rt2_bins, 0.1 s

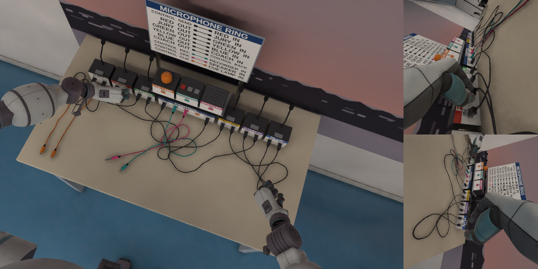R 559 -441 215, 62 -35 -70, 49 87 0, 11, tips 21 35 153, 23 80 155, 9 54 92. L 789 289 50, 59 -13 -79, -13 96 -26, 0, tips 18 -43 153, 24 -71 155, 9 -56 79. Base. Camera 218 -181 1477, 34 5 -94, 34 -94 7

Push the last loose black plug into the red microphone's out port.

0 128 128 128 128 128 128 232 128 128 128 128 128 128 128 128 128 129 128 128 128 128 128 255 128 128 128 128 128 128 128 128 128 128 128 128
